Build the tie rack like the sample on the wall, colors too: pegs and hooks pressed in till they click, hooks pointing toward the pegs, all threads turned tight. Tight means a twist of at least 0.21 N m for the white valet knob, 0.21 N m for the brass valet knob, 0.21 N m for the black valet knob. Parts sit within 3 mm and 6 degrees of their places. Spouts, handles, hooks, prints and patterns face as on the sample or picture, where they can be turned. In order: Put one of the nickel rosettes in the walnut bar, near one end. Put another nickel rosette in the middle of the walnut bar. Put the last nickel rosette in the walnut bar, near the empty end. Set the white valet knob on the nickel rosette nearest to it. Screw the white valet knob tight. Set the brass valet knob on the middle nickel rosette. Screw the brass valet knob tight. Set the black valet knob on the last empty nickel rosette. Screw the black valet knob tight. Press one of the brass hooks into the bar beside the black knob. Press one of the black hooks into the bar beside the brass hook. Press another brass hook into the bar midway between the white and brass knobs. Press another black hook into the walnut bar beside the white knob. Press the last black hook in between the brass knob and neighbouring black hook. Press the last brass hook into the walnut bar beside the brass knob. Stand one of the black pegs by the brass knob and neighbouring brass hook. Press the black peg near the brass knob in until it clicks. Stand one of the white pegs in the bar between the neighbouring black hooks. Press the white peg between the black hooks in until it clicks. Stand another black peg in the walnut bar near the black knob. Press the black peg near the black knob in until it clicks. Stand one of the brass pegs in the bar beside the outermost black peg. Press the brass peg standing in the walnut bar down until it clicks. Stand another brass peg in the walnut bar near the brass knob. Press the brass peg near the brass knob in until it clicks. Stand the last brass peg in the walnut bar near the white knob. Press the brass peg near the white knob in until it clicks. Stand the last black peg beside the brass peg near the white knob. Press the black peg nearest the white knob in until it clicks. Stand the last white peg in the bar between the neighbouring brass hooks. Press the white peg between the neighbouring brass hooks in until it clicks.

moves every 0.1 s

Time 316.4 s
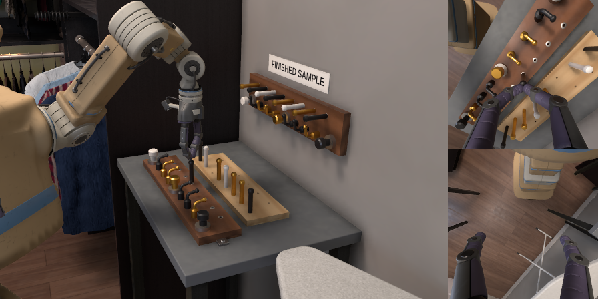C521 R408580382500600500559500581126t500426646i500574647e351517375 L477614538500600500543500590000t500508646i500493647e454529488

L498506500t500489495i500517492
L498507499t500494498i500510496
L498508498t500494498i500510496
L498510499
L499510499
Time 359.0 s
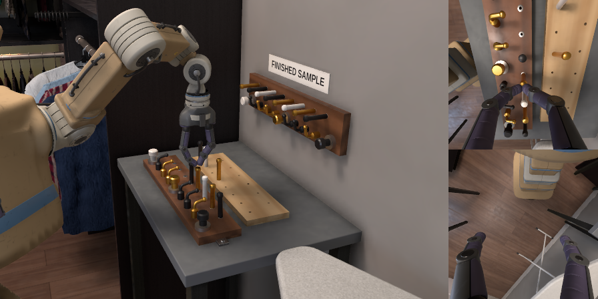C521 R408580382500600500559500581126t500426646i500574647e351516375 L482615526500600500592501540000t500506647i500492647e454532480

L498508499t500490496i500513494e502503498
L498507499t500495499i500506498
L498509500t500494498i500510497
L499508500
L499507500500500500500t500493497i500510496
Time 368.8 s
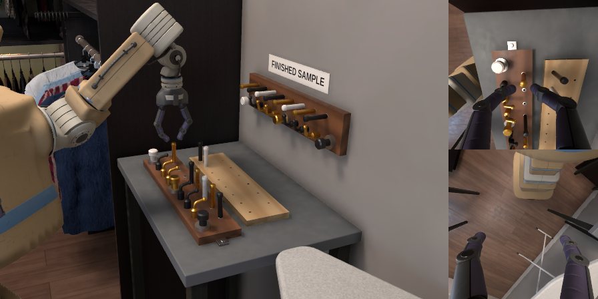C521 R408580382500600500559500581126t500426646i500574647e351517375 L462614572500600500591500541024t500520646i500480646e459532518

hold
Lt500495500
Lt500495500i500505500
Lt500495500i500505500
Lt500495500i500505500
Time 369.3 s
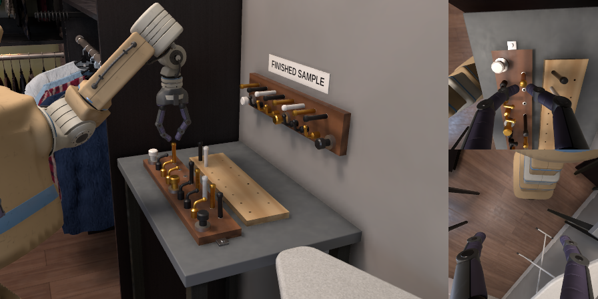C521 R408580382500600500559500581126t500426646i500574647e351517375 L462614572500600500591500541009t500512646i500487647e459532518

Lt500495500i500505500
Lt500495500i500505500
Lt500495500i500505500
Li500505500
L499499500t500494497i500509496
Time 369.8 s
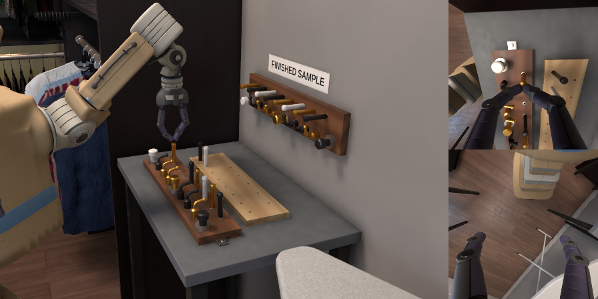C521 R408580382500600500559500581126t500426646i500574647e351517375 L462614572500600500591500541000t500506647i500492647e459532518

L499502500t500491496i500512494
L498506500t500495498i500506497
L498508500
L498508499t500494497i500509496
L499510499
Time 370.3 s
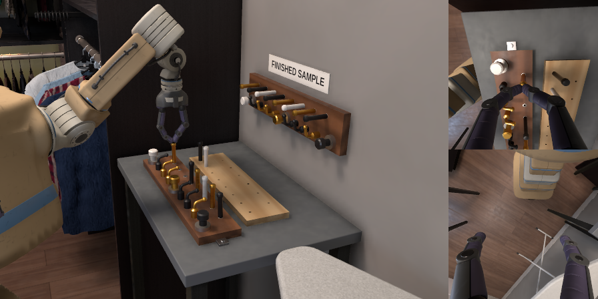C521 R407580381500600500559500581126t500426646i500574647e351517375 L461616572500600500591500541000t500505646i500493646e460533518

L499509500t500494498
L499507500i500510497
hold
L499505499
L499502499
hold
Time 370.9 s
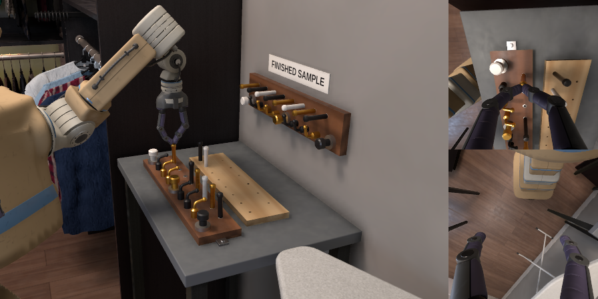C521 R408580382500600500559500581126t500426646i500574647e351517375 L462617572500600500591500541000t500505646i500493647e461533518

L499502500500500500500
hold
hold
L498495499t500496498i500508497
L501488501t500504499i500499498
L515485507t500513500i500490500
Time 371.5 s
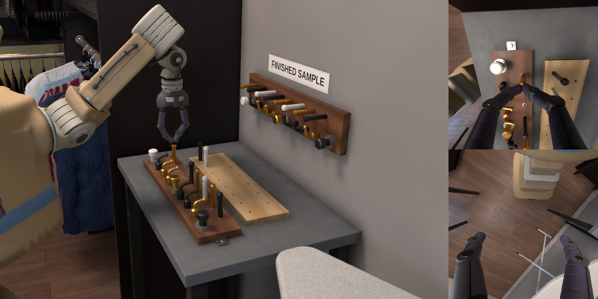C521 R408580382500600500559500581126t500426646i500574647e351517375 L462615572500600500591500541000t500506646i500493647e460532518

L528487513t500515500i500487500
L535494517
L536500518
L526506513i500497500
L513508506
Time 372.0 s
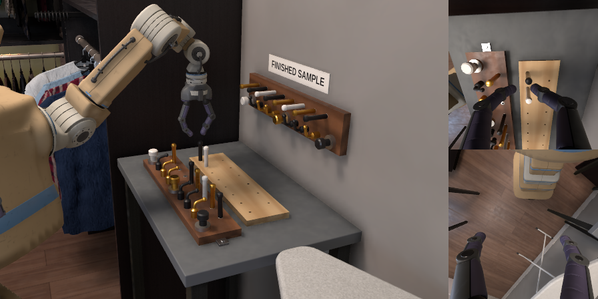C521 R408580382500600500559500581126t500426646i500574647e351517375 L479614580499600500591501541024t500521646i500480647e457533528

L505505502
hold
hold
hold
L499505500
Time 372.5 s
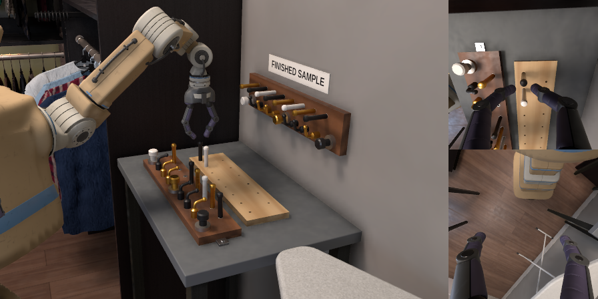C521 R408580382500600500559500581126t500426646i500574647e351517375 L481615580500600500591500541025t500521646i500480646e458535529

L499512500
L499516500
L498517500
L498513500
L499507500
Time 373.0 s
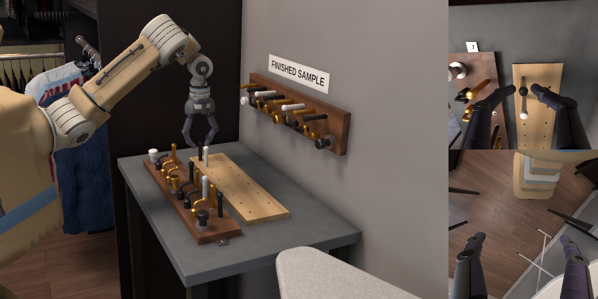C521 R408580382500600500559500581126t500426646i500574647e351517375 L481623581500600500591500541025t500521646i500480646e462539529

L499503499
hold
hold
Lt500495500i500505500
hold
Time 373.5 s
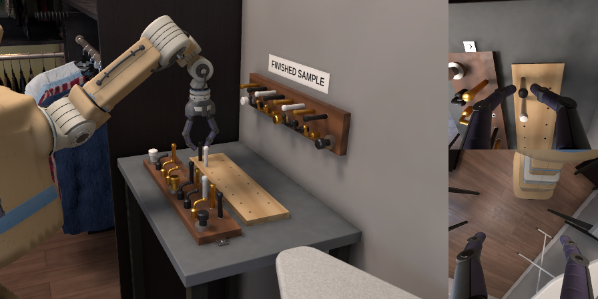C521 R408580382500600500559500581126t500426646i500574647e351517375 L481625581500600500591500541021t500519646i500481647e462539529

Lt500495500
Lt500495500i500505500
Lt500495500i500505500
Lt500495500i500505500
Lt500495500i500505500
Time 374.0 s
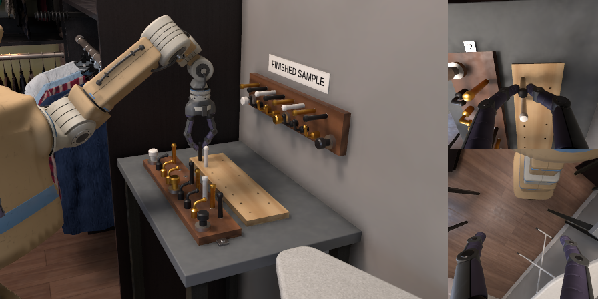C521 R408580382500600500559500581126t500426646i500574647e351517375 L481625581500600500591500541009t500512646i500487647e462539529

Lt500494497i500509496
Lt500489494i500518491
Lt500484491i500526486
L498498500i500524487
L498495500t500484492
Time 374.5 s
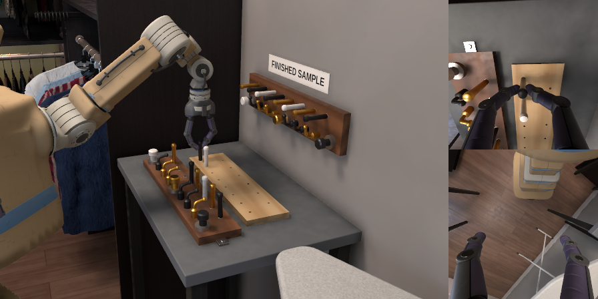C521 R408580382500600500559500581126t500426646i500574647e351517375 L481624581500600500591500541006t500511645i500489646e462539529

L498491499
L499484499i500524488
L497479497
L489477486
L480477472
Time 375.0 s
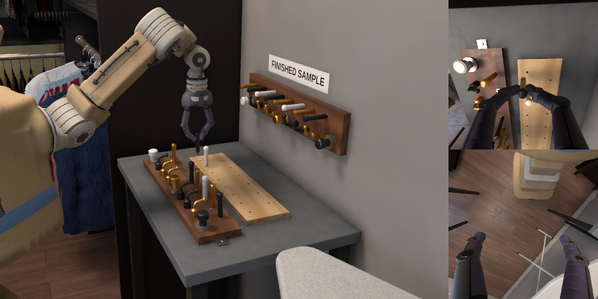C521 R408580382500600500559500581126t500426646i500574647e351517375 L478615576500600500591500541006t500511645i500489646e460535526

L474485463500500501500e500486460
L472494460
L477501468
L484503479
L492501490
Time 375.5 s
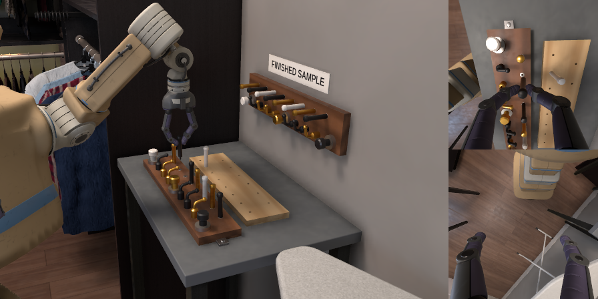C521 R408580382500600500559500581126t500426646i500574647e351516375 L467614561500600500591500541006t500511645i500489646e460531507

L496499497
L498499499
hold
hold
hold
L499506500499500500500
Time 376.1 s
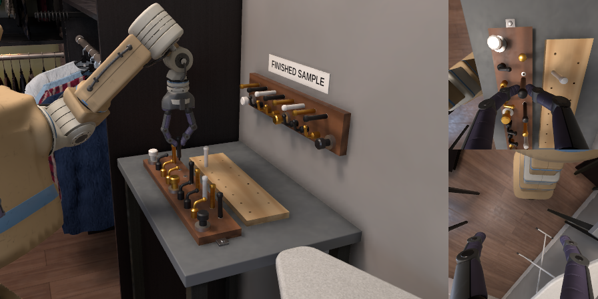C521 R408580382500600500559500581126t500426646i500574647e351516375 L467614560499600500591501541006t500511645i500489646e460531506

L499513501
L498514501
L498511500
L498507499
L499504500
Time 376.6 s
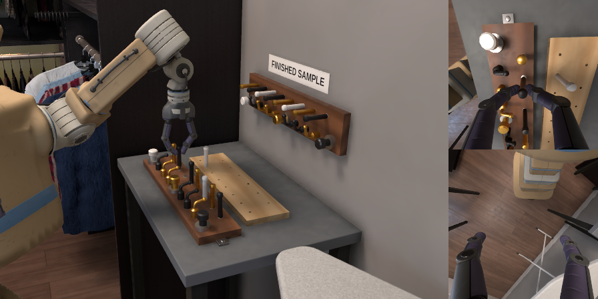C521 R408580382500600500559500581126t500426646i500574647e351516375 L467621560499600499591501541006t500511645i500489646e463534508

L499503500
L498502500
L498501500
hold
hold
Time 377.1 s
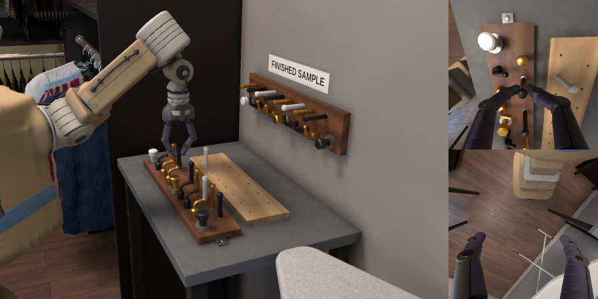C521 R408580382500600500559500581126t500426646i500574647e351516375 L467622561499600499591501541005t500511645i500489646e464535509

L499504499t500480490i500530483
L499507499t500479489i500532481
hold
L499504500
L499502500
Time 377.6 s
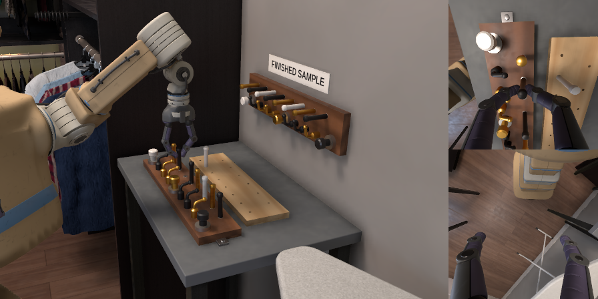C521 R408580382500600500559500581126t500426646i500574647e351516375 L467623561499600500591501541005t500510645i500489646e465536509

L499500500t500484492i500525487
Lt500494498i500509497
Lt500501500i500499500
Lt500503500i500497500
Lt500505500i500496500
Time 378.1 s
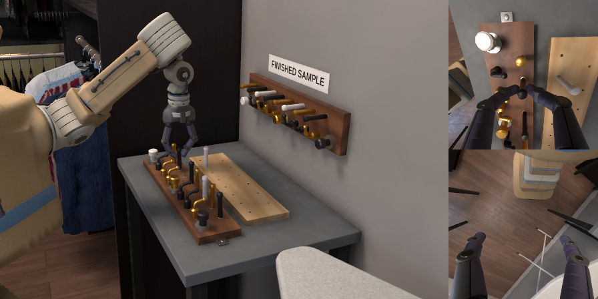C521 R408580382500600500559500581126t500426646i500574647e351516375 L467624561499600499591501541010t500513645i500486646e465536509

Lt500508500i500494500
Lt500507501i500494501
hold
L498497499i500498500
L499494499
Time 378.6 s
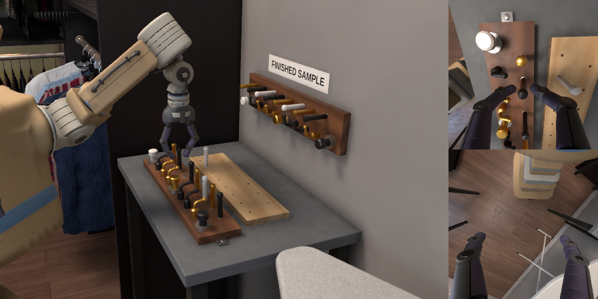C521 R408580382500600500559500581126t500426646i500574647e351516375 L467623560499600499591501541024t500520646i500480647e465536509

L499490500
L498484500
L498481500
L498482500
L498485500501500499500
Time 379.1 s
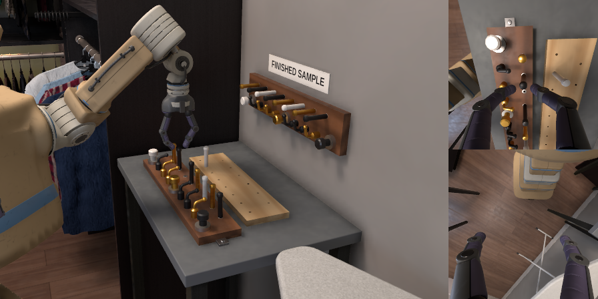C521 R408580382500600500559500581126t500426646i500574647e351516375 L467615561500600500591501541024t500520646i500480646e461532507

L498491499
hold
hold
Lt500495500i500504500
hold
Lt500495500i500504500
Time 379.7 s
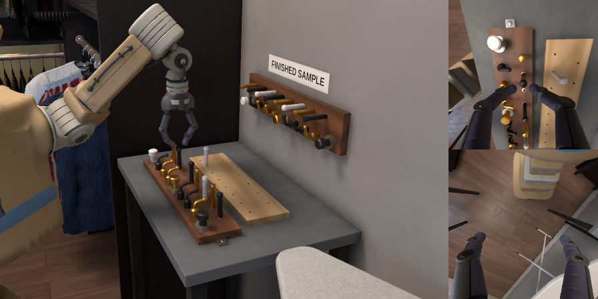C521 R408580382500600500559500581126t500426646i500574647e351516375 L467614560500600500591500541018t500517646i500482646e461531507

Lt500495500i500504500
Lt500495500i500504500
Lt500495500i500504500
Lt500495500i500504500
Lt500495500i500504500
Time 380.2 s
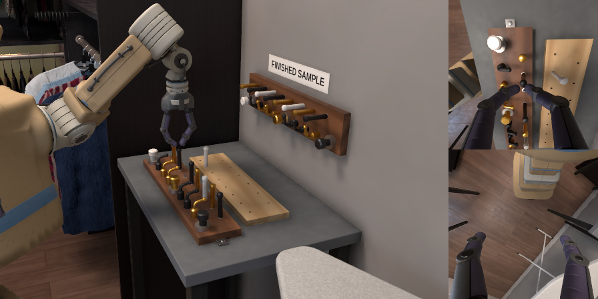C521 R408580382500600500559500581126t500426646i500574647e351516375 L467614560500600500591500541005t500510646i500488646e461531506

Lt500495500i500504500
L499498500i500504500
L499499500i500504500
L499503500i500505500
L498506500t500497499i500503499
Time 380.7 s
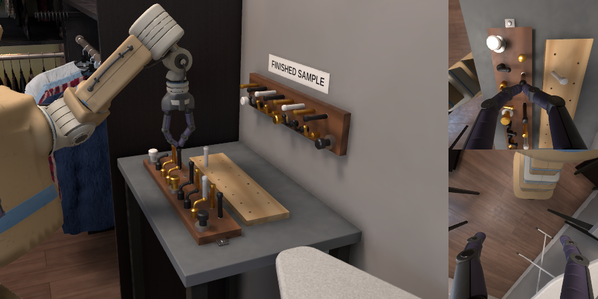C521 R408580382500600500559500581126t500426646i500574647e351516375 L467615560500600500591500541000t500506646i500492647e461532507

L498507500t500495498i500506497
L498507499t500491496i500511494
L499508499t500484492i500524487
L499509500t500477486i500536478
hold
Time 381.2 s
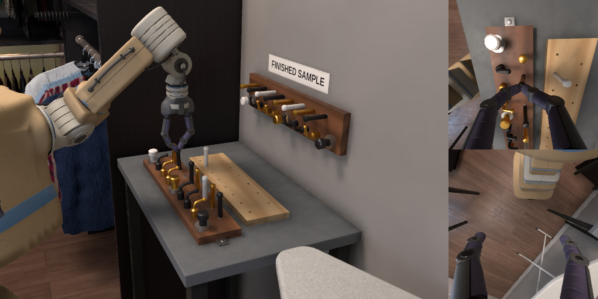C521 R408580382500600500559500581126t500426646i500574647e351516375 L466617560500600501591500541000t500504645i500489647e462533507

L499505500
L499503500
L499500500
hold
hold
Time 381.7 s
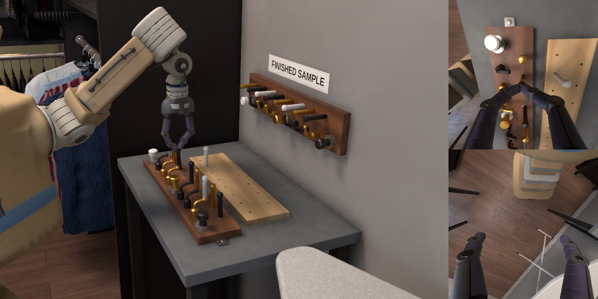C521 R408580382500600500559500581126t500426646i500574647e351516375 L467617560500600500591500541000t500504645i500489647e462533507

L499500499
hold
L499499499t500478487i500536478
L499493500t500487492i500526485
L501486501t500504498i500507495
L514485507t500518502i500490500
L528487514t500517502i500487501
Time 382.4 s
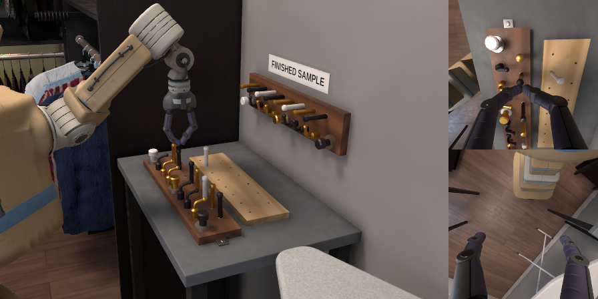C521 R408580382500600500559500581126t500426646i500574647e351516375 L469613562500600500591500541000t500508644i500492645e460531508

L536494518
L535501517
L526506512
L514508507i500499500
hold
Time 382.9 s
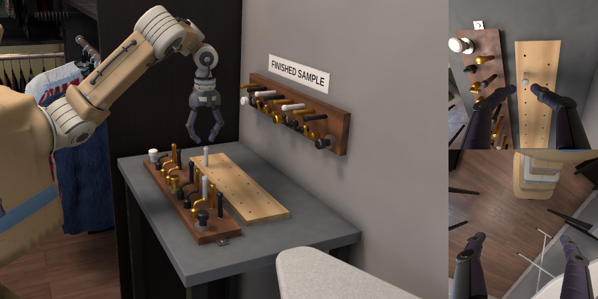C521 R408580382500600500559500581126t500426646i500574647e351516375 L485615569499600500591501541024t500521646i500480647e461533519

L500500500
hold
hold
L499506500
L499513500
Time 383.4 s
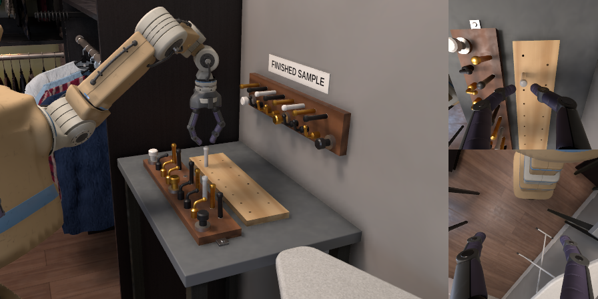C521 R408580382500600500559500581126t500426646i500574647e351516375 L486616569500600500591500541024t500521646i500480647e462534519

L499516500
L499516500
L498512500
L498507499
L498503499
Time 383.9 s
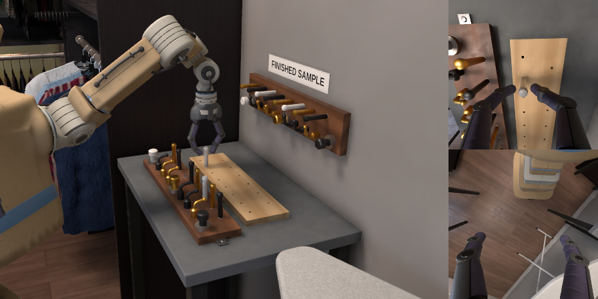C521 R408580382500600500559500581126t500426646i500574647e351516375 L486624569500600500591500541024t500521646i500480647e465538519

hold
hold
Lt500494500i500505500
hold
Lt500494500i500505500
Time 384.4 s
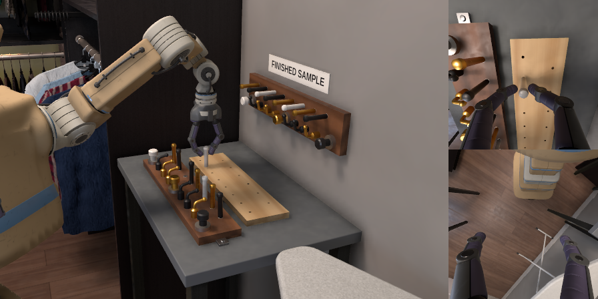C521 R408580382500600500559500581126t500426646i500574647e351516375 L486625569500600500591500541016t500516646i500483647e465539519

Lt500494500i500506500
Lt500494500i500505500
Lt500494500i500506500
Lt500496498i500506497
Lt500491495i500516493
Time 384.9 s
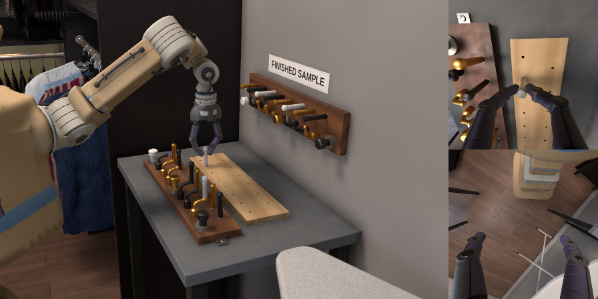C521 R408580382500600500559500581126t500426646i500574647e351516375 L486625569500600500591500541008t500511647i500487647e465538519

Lt500485491i500524487
Lt500483491i500525487
Li500525487
L499495500
L499491500
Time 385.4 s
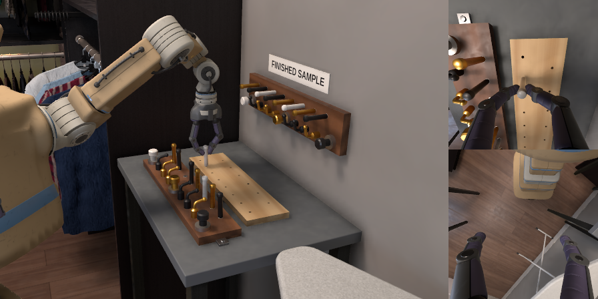C521 R408580382500600500559500581126t500426646i500574647e351516375 L486624569500600500591500541006t500510645i500488646e465538519

L498484500
L497479497
L489476485
L480477472
L474485463e493489460
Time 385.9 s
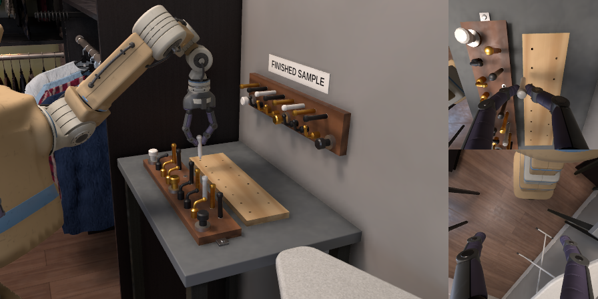C521 R408580382500600500559500581126t500426646i500574647e351516375 L480613561501600501591499541006t500510645i500488646e461532511

L473495461499500501500e495494459
L477500468
L484502478
L492502490
L496500497
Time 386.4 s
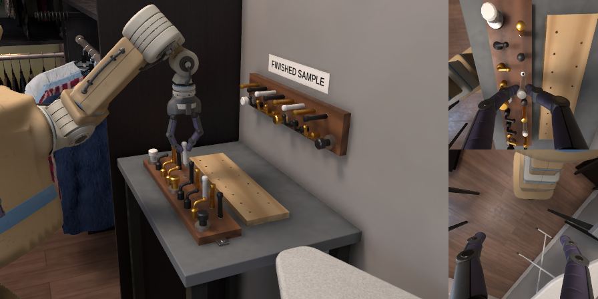C521 R408580382500600500559500581126t500426646i500574647e351516375 L472614549500600500591500541006t500510645i500488646e459531496

hold
L498498500500500501500
hold
hold
L500506500498500501500
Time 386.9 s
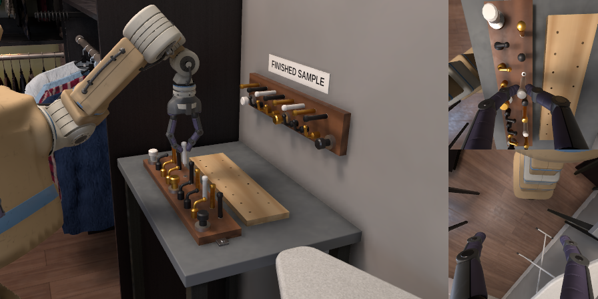C521 R408580382500600500559500581126t500426646i500574647e351516375 L472614549499600499591501541006t500510645i500488646e460531496

L500514501496500501500
L500515501
L499511500
L498507499500500500500
L498504499
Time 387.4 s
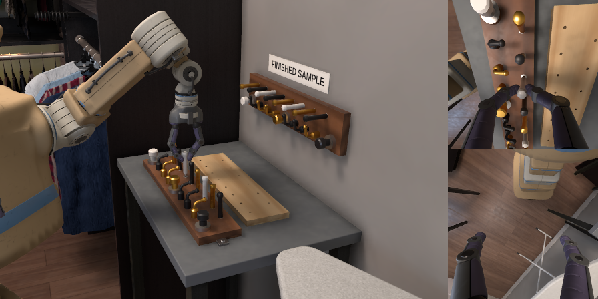C521 R408580382500600500559500581126t500426646i500574647e351516375 L472621549497600496591504541006t500510645i500488646e463534500

L499503500
L499502500
hold
hold
L499504500t500482491i500529484
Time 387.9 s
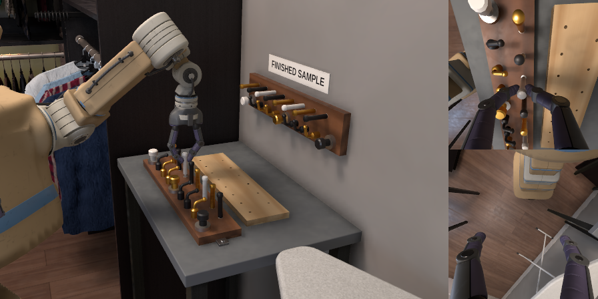C521 R408580382500600500559500581126t500426646i500574647e351516375 L472622549498600496591504541005t500510645i500488646e464535500

L499507500t500479489i500532481
L498506499i500533481
L498505499
L499503500
L499501500t500484492i500525487
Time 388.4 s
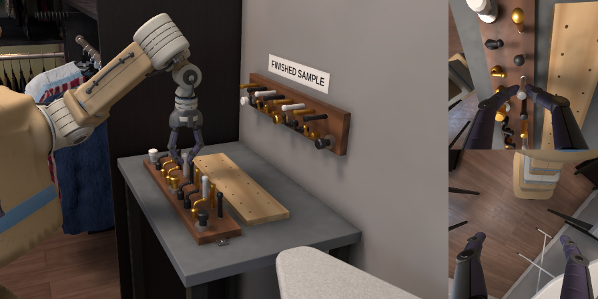C521 R408580382500600500559500581126t500426646i500574647e351516375 L472623549498600496591504541005t500510645i500488646e464536500

Lt500494498i500509497
Lt500501500i500499500
Lt500503500i500497500
Lt500505500i500496500
Lt500509500i500493500
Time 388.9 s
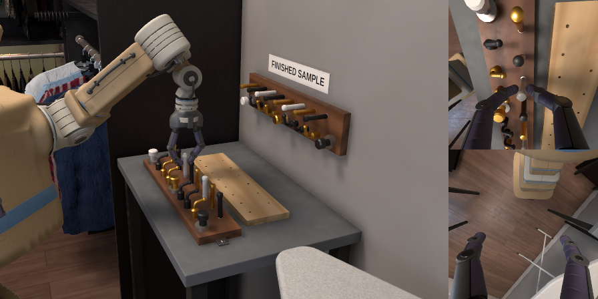C521 R408580382500600500559500581126t500426646i500574647e351516375 L472624549497600496591504541013t500514645i500484646e465536501

hold
Li500497500
L499497499
L499494500
L498489500t500500501
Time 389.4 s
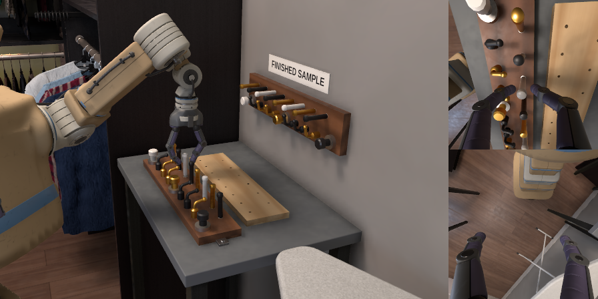C521 R408580382500600500559500581126t500426646i500574647e351516375 L472623549498600496591504541024t500521645i500480646e464536500

L497484500
L497481500
L497482500502500499500
L498485499504500497500
L498491498503500498500
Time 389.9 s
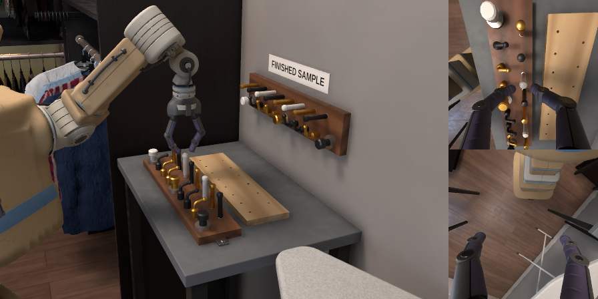C521 R408580382500600500559500581126t500426646i500574647e351516375 L472614549500600500591500541024t500520646i500480646e460532497

hold
hold
L499499501t500494500i500504501
hold
Lt500494499i500504500
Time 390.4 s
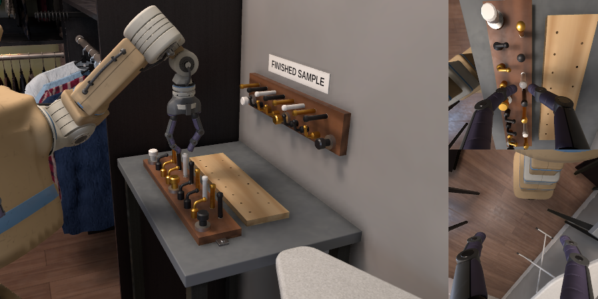C521 R408580382500600500559500581126t500426646i500574647e351516375 L472614549500600500591500541016t500515646i500483647e460532496

Lt500494500i500506500
Lt500495500i500506500
Lt500495500i500505500
Lt500495500i500506500
Lt500495500i500506500
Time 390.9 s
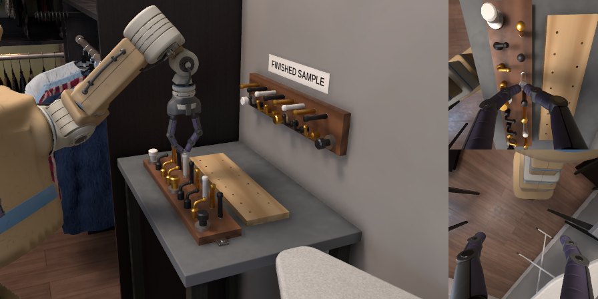C521 R408580382500600500559500581126t500426646i500574647e351516375 L472614549500600500591500541001t500508646i500490647e460532496

Lt500496500i500506500
L498502500t500498499i500504498
L498506500t500490495i500515492
L498508500t500495498i500507497
L498508499t500493498i500510497
